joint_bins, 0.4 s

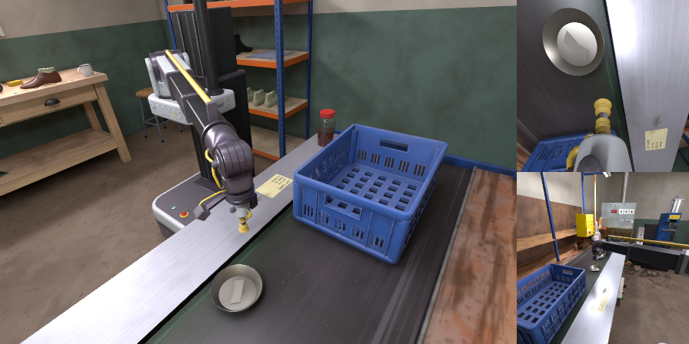R joints -63 87 214 186 0 -87 63, 445 785 102, 0 0 -100, 0 -100 0, 40. Torso joints 502. Camera 761 1138 562, -62 -57 -54, -64 77 -7

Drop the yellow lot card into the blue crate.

113 128 100 100 128 128 143 255 128
